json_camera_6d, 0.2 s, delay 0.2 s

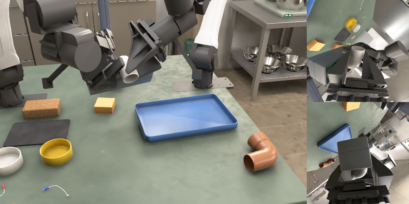R -107 -61 733, 61 12 78, -36 -83 42, 50. L -46 -64 679, -82 58 -6, -20 -37 -91, 36. Camera 478, 0 -85 -53
{"right": {"position": [-0.107, -0.061, 0.733], "rotation": [-0.702, 0.539, 0.465, -0.364, -0.833, 0.416], "gripper": 0.050}, "left": {"position": [-0.046, -0.064, 0.679], "rotation": [0.544, 0.728, -0.416, -0.196, -0.372, -0.907], "gripper": 0.036}}

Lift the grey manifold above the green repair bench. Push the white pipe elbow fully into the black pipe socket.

{"right": {"position": [-0.108, -0.062, 0.734], "rotation": [-0.703, 0.536, 0.467, -0.366, -0.836, 0.409], "gripper": 0.039}, "left": {"position": [-0.047, -0.065, 0.680], "rotation": [0.536, 0.736, -0.412, -0.195, -0.367, -0.909], "gripper": 0.031}}
